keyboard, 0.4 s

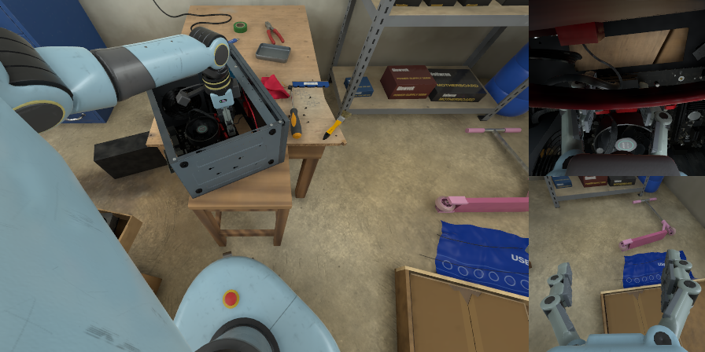R 504 366 64, 43 52 74, 90 -21 -38, 104. L -104 490 468, 5 100 4, 30 2 -95, 51. Camera 980, 0 86 51, 100 0 0

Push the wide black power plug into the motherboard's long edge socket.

L> a1 r2 s1 i1 x8
